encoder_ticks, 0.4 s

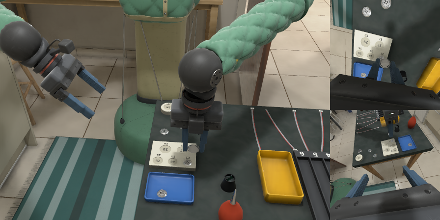R joints 80 37 -79 83 -64 63 -52, 907 -49 138, 1 70 -71, 100 -1 0, 96. L joints 94 29 -103 69 97 -82 40, 968 200 64, -1 -1 -100, 0 100 -1, 28. Torso joints 578. Camera 1536 179 600, -79 -7 -61, -9 100 0
2961,2465,1149,2987,1317,2760,1451,96,3116,2377,878,2839,3151,1120,2501,28,578

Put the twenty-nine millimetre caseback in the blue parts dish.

2964,2464,1149,2988,1316,2761,1455,96,3091,2274,887,2654,3158,1116,2422,25,575
